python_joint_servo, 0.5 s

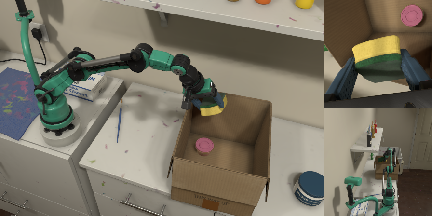R joints 44 49 67 17 63 -98, 404 -321 263, 50 -12 -86, -64 61 -47, 52. Camera 24 -816 867, 30 64 -71, 91 -42 0
arm.servo_j([0.761, 0.847, 1.161, 0.294, 1.105, -1.710])
arm.gripper.move(0.052)

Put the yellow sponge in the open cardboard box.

arm.servo_j([0.794, 1.108, 1.403, 0.107, 1.097, -1.647])
arm.gripper.move(0.051)
